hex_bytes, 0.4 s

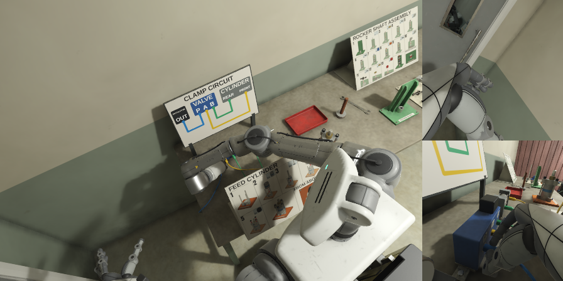R -164 1131 624, -7 85 53, 88 -19 43, 0, tips 18 39 122, 20 62 123, 7 49 68, -11 47 60. L -407 759 162, -25 32 91, 96 -1 27, 104, tips 9 10 133, 25 -112 135, 6 -113 135, -11 -113 131. Base. Camera 1990, -14 82 56, 99 17 0

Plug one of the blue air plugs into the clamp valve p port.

7E08047F0800800800FFF800800800800800800800800800800800800800800800800800800000800800800800800800800800800800800800800800800
